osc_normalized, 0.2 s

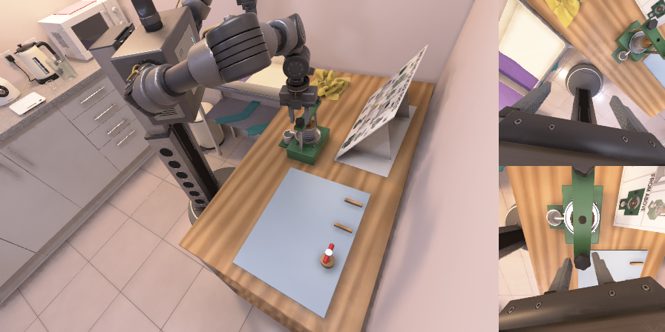R 505 -193 208, 0 0 -100, 97 -26 0, 38. L 367 122 413, 0 0 -100, 0 -100 0, 110. Camera 484 -844 766, -19 63 -76, 98 7 -19

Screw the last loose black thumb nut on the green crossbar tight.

[-0.002, 0.004, -0.002, 0.000, 0.000, 0.650, 0.32, 0.000, 0.000, 0.000, 0.000, 0.000, 0.000, -1.00]
